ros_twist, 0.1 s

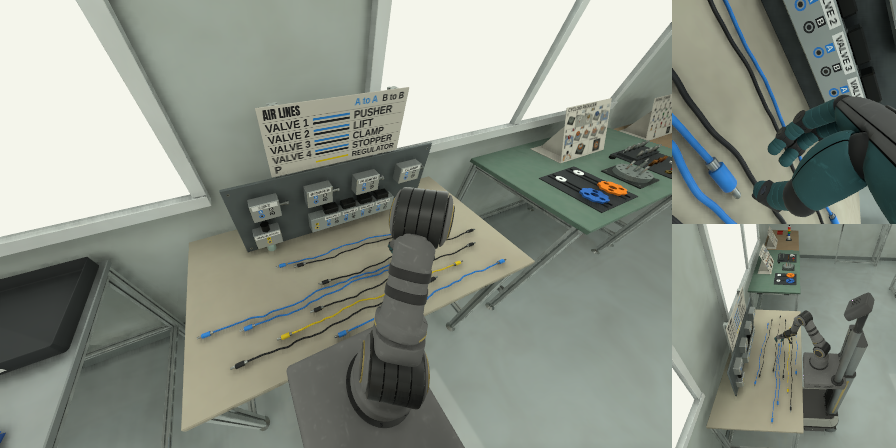R 388 -288 66, 9 -31 -95, 100 1 9, 23, tips 13 21 104, 20 57 105, 6 57 105. Base. Camera 13 126 759, 64 -27 -72, -40 -92 0

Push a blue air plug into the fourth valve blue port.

twist: {linear: {x: 0.008, y: 0.008, z: -0.069}, angular: {x: 0.00, y: 0.00, z: -0.05}}
gripper: {position: 0.023}
thumb: {thumb_x: 0.000, thumb_y: 0.000, thumb_z: 0.000}
index: {index_x: 0.000, index_y: 0.000, index_z: 0.000}
middle: {middle_x: 0.000, middle_y: 0.000, middle_z: 0.000}
cmd_vel: {linear: {x: 0.000, y: 0.000}, angular: {z: 0.00}}
